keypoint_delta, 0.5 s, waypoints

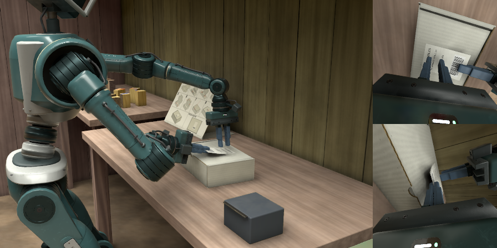R 63 445 1359, 89 25 38, 23 -97 9, 0. L 133 430 1387, 8 99 -12, -92 2 -39, 18. Base. Camera 543, 0 25 97, 100 1 0

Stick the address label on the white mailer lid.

R500500500 L500523499500499500500499500 B500500500
